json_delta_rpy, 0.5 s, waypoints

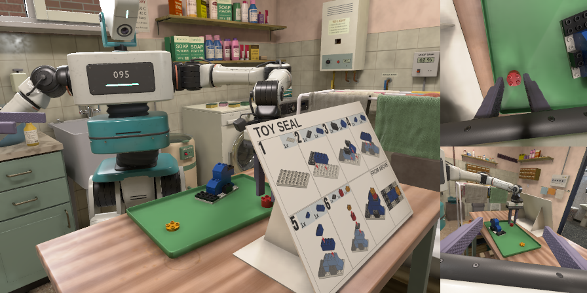R 423 -192 257, 9 99 -7, 100 -9 0, 128. L 488 363 38, 0 0 -100, -89 -46 0, 41. Base. Camera 1170 96 358, -95 20 -25, 22 98 -4

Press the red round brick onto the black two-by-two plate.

{"right": {"position": {"x": 0.2, "y": 0.0, "z": -0.1}}, "left": {"position": {"x": 0.1, "y": -1.0, "z": -15.2}, "grip": 0.01}, "base": {"forward": -0.5, "left": 0.0, "turn_left": 0.0}}
